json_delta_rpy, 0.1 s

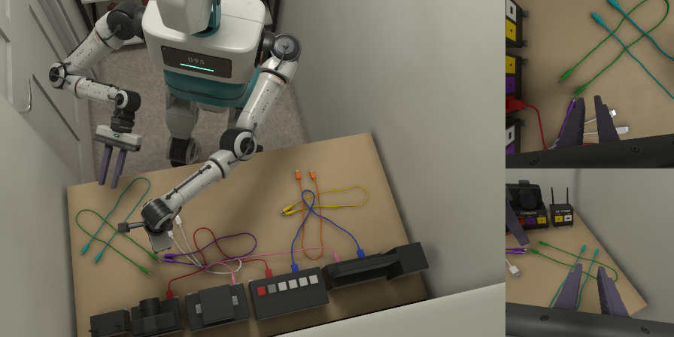R 488 -205 949, 86 -7 -51, -8 -100 0, 28. L 627 -24 905, 10 -14 -99, -82 -57 0, 18. Base. Camera 870 254 2255, -37 -3 -93, -20 98 5

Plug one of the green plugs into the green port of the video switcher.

{"base": {"forward": 0.0, "left": 0.0, "turn_left": -3.3}}
